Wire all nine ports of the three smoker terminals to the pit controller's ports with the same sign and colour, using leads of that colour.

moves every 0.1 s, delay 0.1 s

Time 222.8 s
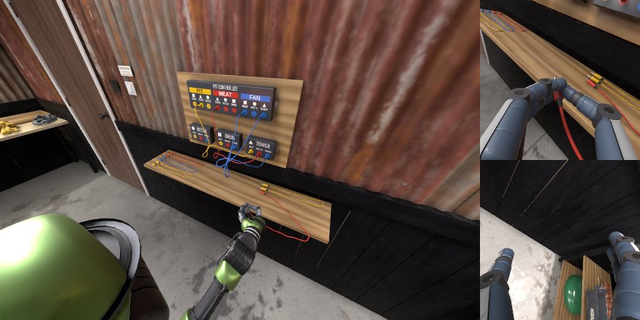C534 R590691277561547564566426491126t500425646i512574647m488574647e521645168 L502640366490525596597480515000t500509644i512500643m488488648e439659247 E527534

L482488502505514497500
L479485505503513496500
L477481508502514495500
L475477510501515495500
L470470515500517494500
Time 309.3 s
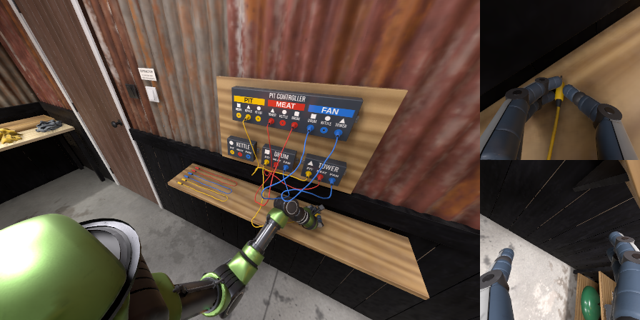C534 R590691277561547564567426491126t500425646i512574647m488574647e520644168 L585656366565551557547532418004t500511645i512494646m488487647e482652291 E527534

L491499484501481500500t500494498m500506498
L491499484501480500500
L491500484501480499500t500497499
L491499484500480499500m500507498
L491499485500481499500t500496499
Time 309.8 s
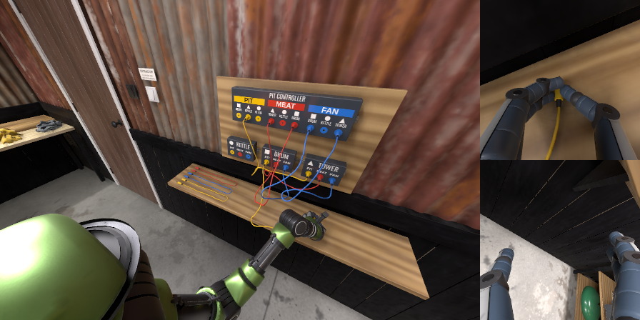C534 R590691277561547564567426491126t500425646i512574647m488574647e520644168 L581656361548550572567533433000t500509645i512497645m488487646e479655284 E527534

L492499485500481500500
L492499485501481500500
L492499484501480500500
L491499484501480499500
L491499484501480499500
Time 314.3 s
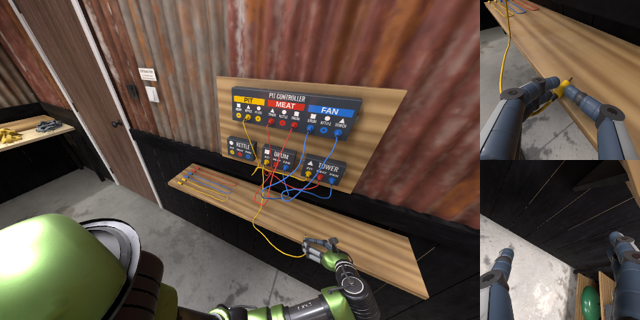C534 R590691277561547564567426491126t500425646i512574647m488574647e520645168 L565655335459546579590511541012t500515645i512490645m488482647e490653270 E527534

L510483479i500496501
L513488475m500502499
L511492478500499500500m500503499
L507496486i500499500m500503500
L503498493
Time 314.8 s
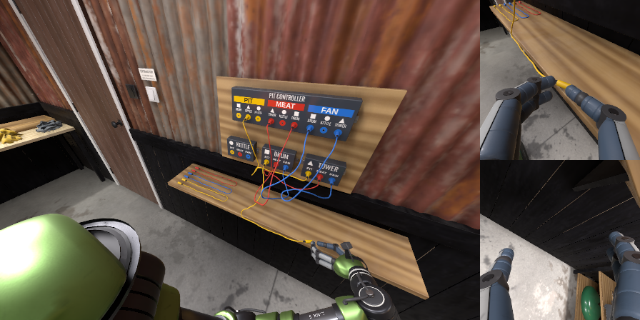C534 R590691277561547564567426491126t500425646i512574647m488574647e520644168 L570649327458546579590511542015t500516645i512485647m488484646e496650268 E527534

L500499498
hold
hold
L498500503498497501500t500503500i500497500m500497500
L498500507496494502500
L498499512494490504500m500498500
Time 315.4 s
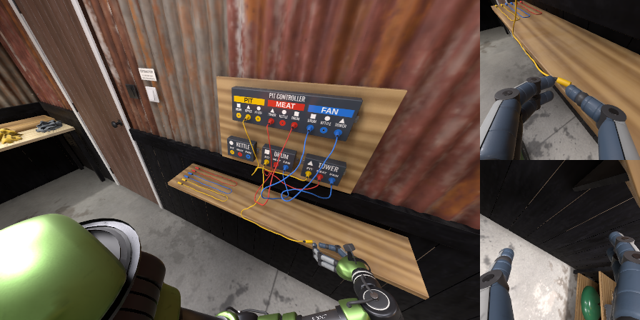C534 R590691277561547564567426491126t500425646i512574647m488574647e520644168 L570649327457546577589512543017t500517645i512484646m488483647e498649268 E527534

L498499516492488506500
L497499518491486506500
L497500518490486506500
L496502517491486506500
L496506516492487506500
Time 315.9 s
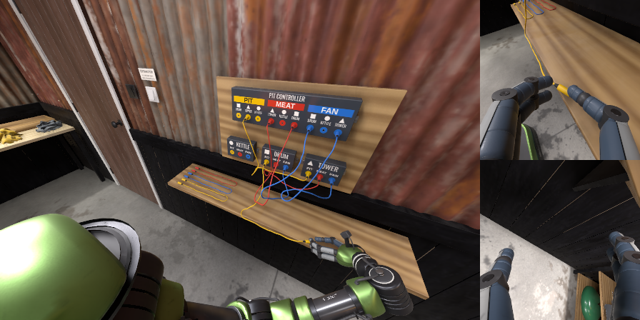C534 R590691277561547564567426491126t500425646i512574647m488574647e520644168 L569650333439550562579525557020t500519645i512482647m488482647e508641274 E527534

L495512512
L495517508497496501500
L495515504
hold
L498503500500500500500
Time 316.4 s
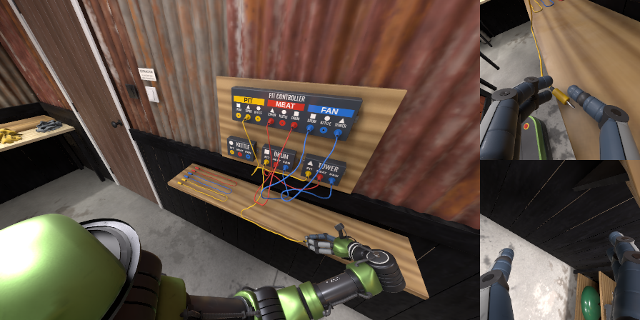C534 R590691277561547564567426491126t500425646i512574647m488574647e520644168 L567655337432551552572532562020t500519645i512482647m488482647e511639277 E527534

hold
hold
hold
hold
Lt500496500i500505500m500505500
L499499499
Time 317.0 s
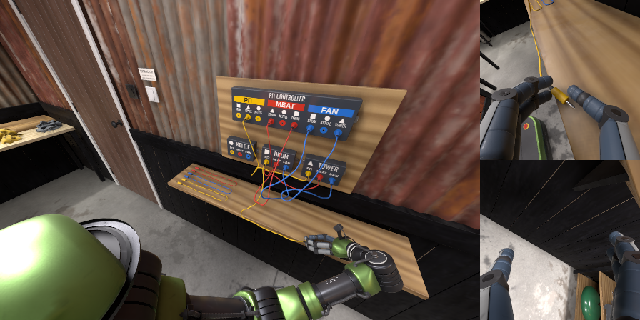C534 R590691277561547564567426491126t500425646i512574647m488574647e520644168 L567656337432551552571532562019t500518645i512483647m488483647e510639277 E527534

L498499498t500496500i500505500m500505500
Lt500496500i500505500m500506500
L498500497501502500500t500496500i500505500m500506500
L498500498502504500500t500501500i500505500m500501499
L497500497503507500500i500505500m500500499
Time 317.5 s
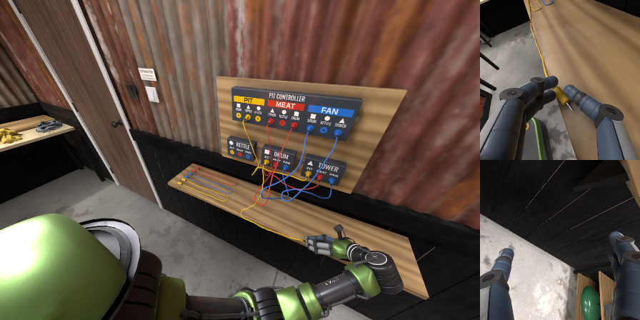C534 R590691277561547564567426491126t500425646i512574647m488574647e520644168 L567656337433550554573532561008t500514646i512490647m488488648e509640277 E527534

L497501497503509499500t500501500i500505500
L496501497503510500500t500497499i500501499m500503499
L497500497503509500500t500495499i500501499m500505499
L497500498503507500500t500496499
L497500498503506500500
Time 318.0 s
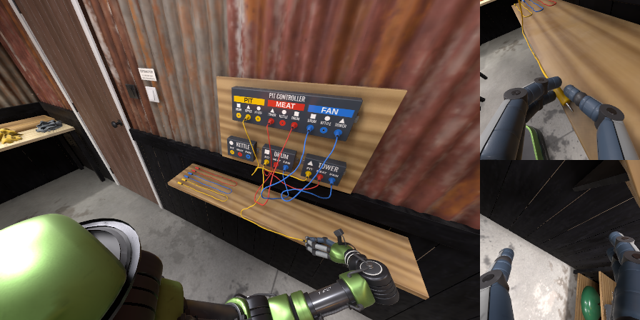C534 R590691277561547564567426491126t500425646i512574647m488574647e520644168 L566656336440548564580529553005t500513645i512494646m488488647e504645274 E527534

hold
hold
hold
L498501500502500497500m500503499
L498501499504501495500t500499500m500501500
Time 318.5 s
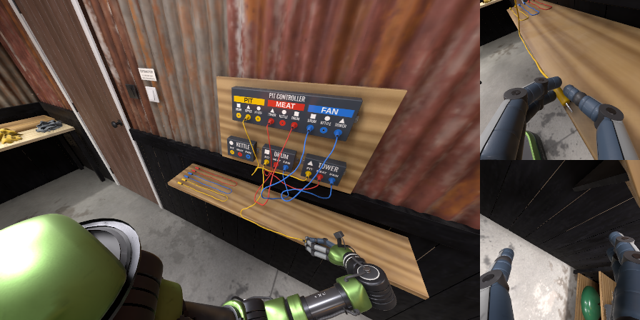C534 R590691277561547564567426491126t500425646i512574647m488574647e520644168 L566656336442547567582528550005t500513645i512494646m488488647e502646273 E527534

L497501498506501492500t500501500i500499500m500499500
L497502498508500491500t500503500i500497500m500498500
L497502498508500492500m500498500
L498501499507500493500
hold
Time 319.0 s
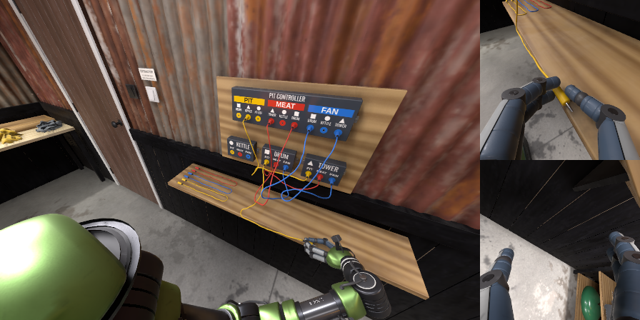C534 R590691277561547564567426491126t500425646i512574647m488574647e520644168 L566657335448546572584513552010t500516645i512491646m488486647e497649271 E527534

hold
hold
hold
L501500498500499500500t500501500i500498500m500498500
L503499497499498501500
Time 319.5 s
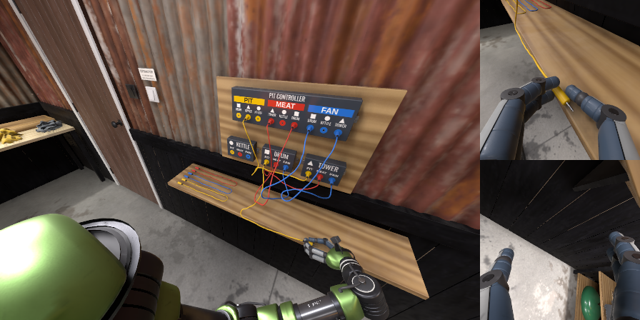C534 R590691277561547564567426491126t500425646i512574647m488574647e520644168 L566657335449546573585511552011t500516645i512491646m488486647e496650271 E527534

L505499497499497501500t500501500
L505499497499496501500t500501500
hold
L501499499i500499500
Lt500499500i500496500
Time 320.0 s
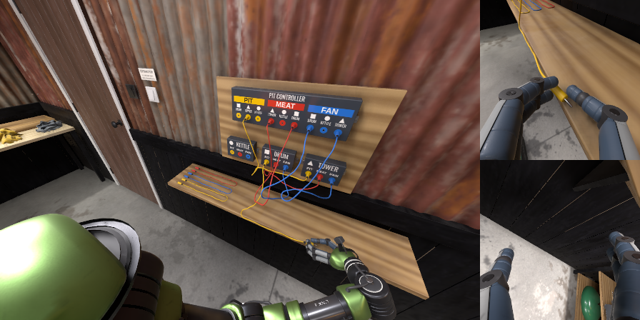C534 R590691277561547564567426491126t500425646i512574647m488574647e520644168 L568657334445546570582512556014t500518645i512489646m488484647e500647271 E527534

hold
Lm500500499
hold
hold
L500499499500501500500
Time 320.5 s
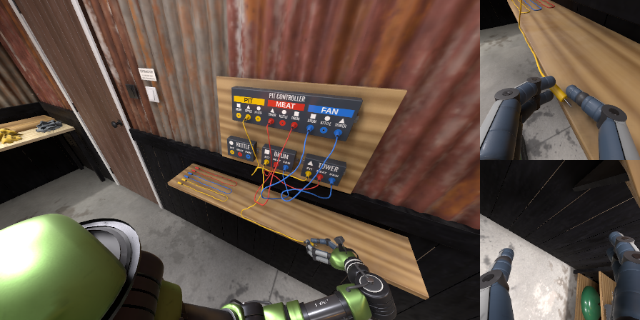C534 R590691277561547564567426491126t500425646i512574647m488574647e520644168 L568657334445546570582512556015t500517645i512485646m488484646e500647271 E527534

L501499498
hold
L501499498500501500500
L500499499
hold
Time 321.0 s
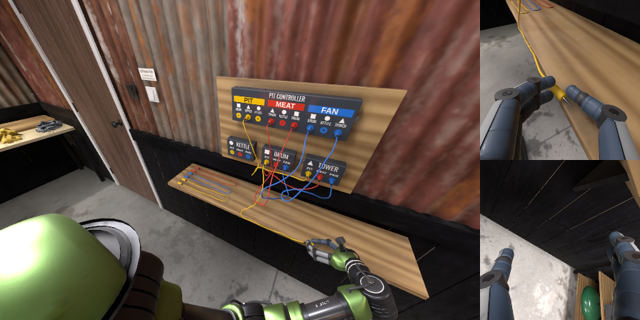C534 R590691277561547564567426491126t500425646i512574647m488574647e520644168 L568657334446546571583513555015t500517645i512485646m488484646e501647271 E527534

hold
L499500500500501500500m500501500
L499500499500502500500
hold
hold
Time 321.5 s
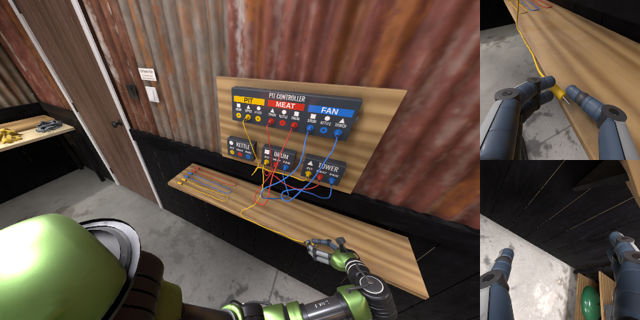C534 R590691277561547564567426491126t500425646i512574647m488574647e520644168 L569657334447546572584513553015t500517645i512485646m488485646e500648271 E527534

hold
L500499499
L501499499500499500500
hold
hold
hold
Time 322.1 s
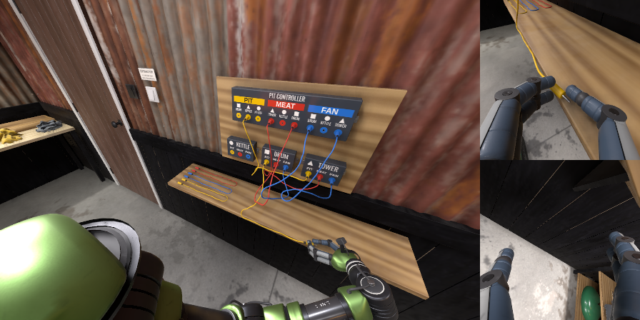C534 R590691277561547564567426491126t500425646i512574647m488574647e520644168 L569657334447546571583513554015t500517645i512485646m488485646e501647271 E527534

hold
Lt500497500i500502500m500503500
Lt500496500i500504500m500505500
Lt500496500
Lt500501500i500504501m500501500
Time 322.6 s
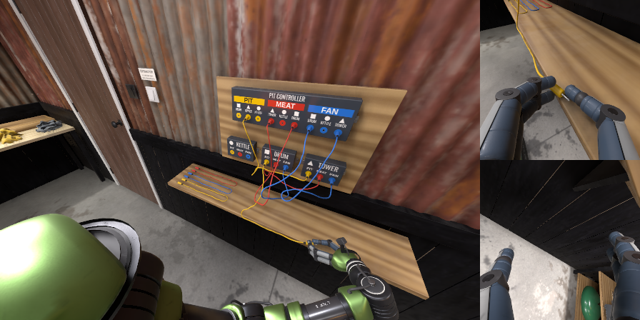C534 R590691277561547564567426491126t500425646i512574647m488574647e520644168 L569657334447546571583513554011t500515645i512487646m488486647e501647271 E527534

Lt500501500i500504501m500499500
Li500504500
Li500506500
Lt500495498i500504498m500505498
Lt500483492i500512494m500514494
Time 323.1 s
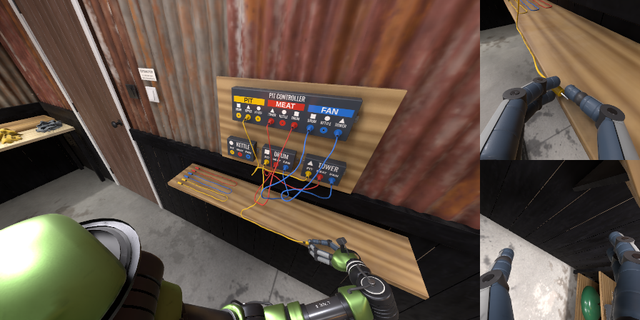C534 R590691277561547564567426491126t500425646i512574647m488574647e520644168 L569657334447546571583513554008t500515646i512493647m488487647e501647271 E527534

Lt500496500i500502500m500505500
Lt500496499i500504499m500505499
Lt500489494i500509496m500513494
Lt500479487i500517490m500520489
Lm500520489
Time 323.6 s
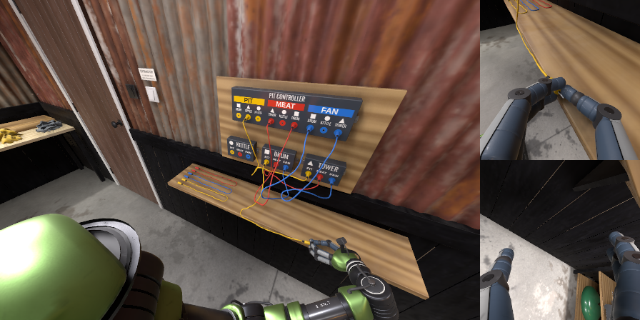C534 R590691277561547564567426491126t500425646i512574647m488574647e520644168 L569657334447546571583513554000t500508643i512502643m488491646e501647271 E527534

Lt500479488i500514492
Lt500486493i500512494m500514494
Lt500491496i500509496m500510496
Lt500495498i500507497m500506498
Lt500498499i500504498m500504498
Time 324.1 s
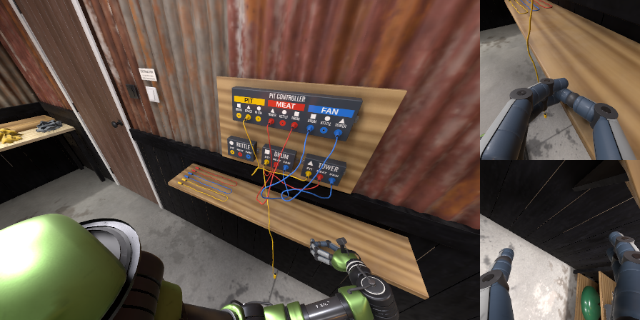C534 R590691277561547564567426491126t500425646i512574647m488574647e520645168 L569656333447546571583513554000t500502640i512502643m488495644e501647271 E527534

Lt500502501i500501500m500501500
L499500500t500505502i500498501m500498501
Lt500505502m500498501
Lt500503502m500499501
hold
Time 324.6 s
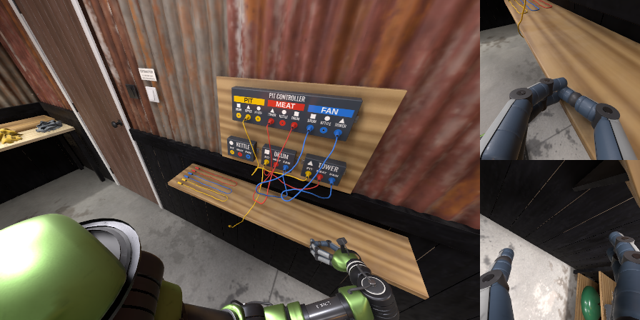C534 R590691277561547564567426491126t500425646i512574647m488574647e520645168 L569657333447546571583513554000t500506642i512501644m488493645e501647271 E527534

Lt500502501i500498501
Lt500504502i500497502m500499501
Lt500505501
Li500497501
hold
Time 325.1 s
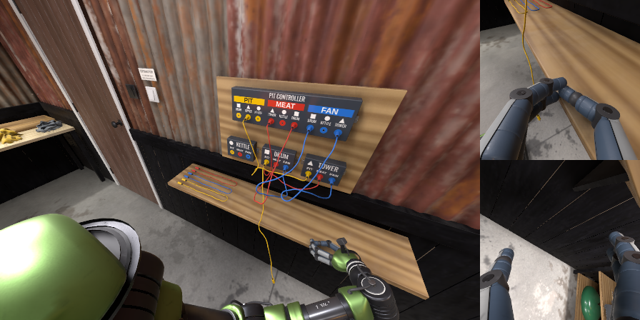C534 R590691277561547564567426491126t500425646i512574647m488574647e520644168 L569657333447546571583513554000t500509643i512499645m488492646e501647271 E527534

Lt500497499i500502499m500503499
Lt500497500i500502500m500502499
hold
hold
L499499500i500502499
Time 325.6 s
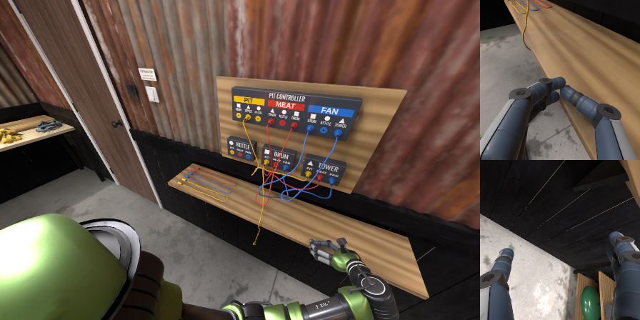C534 R590691277561547564567426491126t500425646i512574647m488574647e520644168 L569657333447546571583513554000t500509644i512499646m488493646e501647271 E527534

Lt500498499
Li500503498m500502499
Li500503499
Lt500499500i500502499m500501500
Lt500500501i500501500m500499500
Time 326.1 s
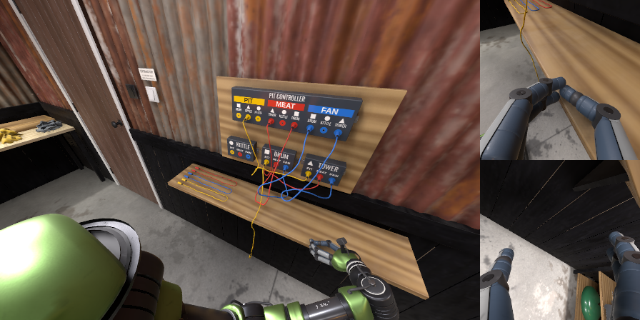C534 R590691277561547564567426491126t500425646i512574647m488574647e520644168 L569656333447546571583513554000t500508644i512499646m488493645e501647271 E527534

hold
Lt500499500m500501500
Lt500497499i500503499m500502500
Lt500496498i500504498m500503499
Lt500497499
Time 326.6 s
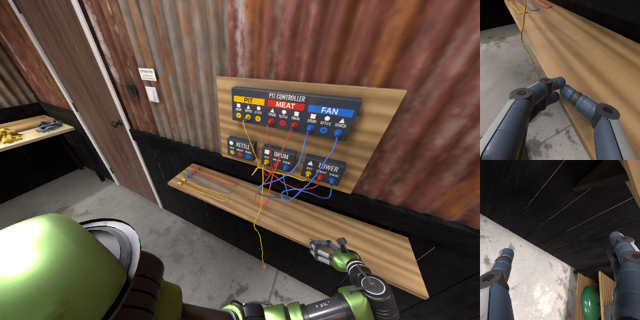C534 R590691277561547564567426491126t500425646i512574647m488574647e520644168 L569656333447546571583513554000t500508644i512499646m488493646e501647271 E527534

Lt500499500i500502499m500501500
Lt500500501
Lt500499500
hold
hold
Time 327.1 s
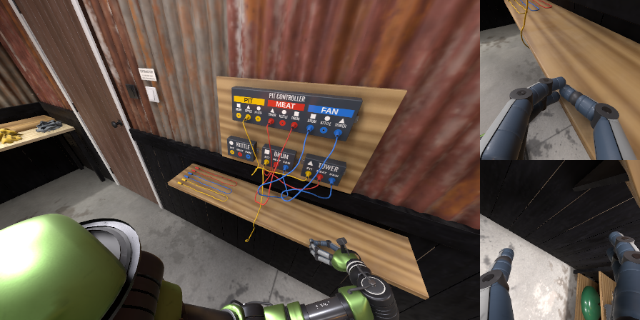C534 R590691277561547564567426491126t500425646i512574647m488574647e520644168 L569656333447546571583513554000t500508645i512499646m488493646e501647271 E527534

hold
hold
hold
hold
hold
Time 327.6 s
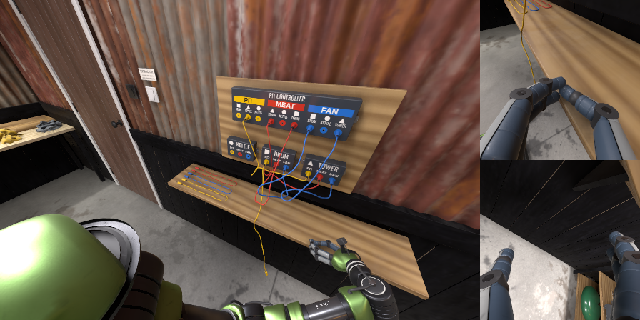C534 R590691277561547564567426491126t500425646i512574647m488574647e520644168 L569656333447546571583513554000t500508645i512499646m488493646e501647271 E527534

hold
hold
hold
hold
hold
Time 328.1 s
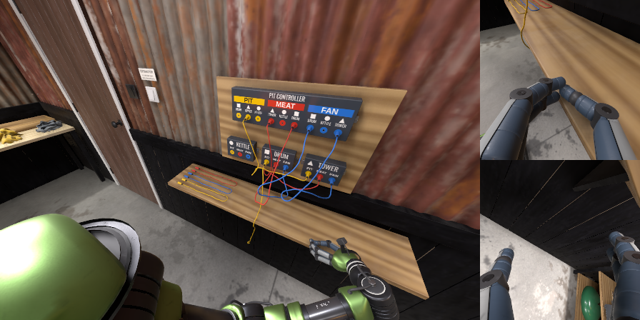C534 R590691277561547564567426491126t500425646i512574647m488574647e520644168 L569656333447546571583513554000t500508645i512499646m488493646e501647271 E527534

hold
hold
hold
hold
hold
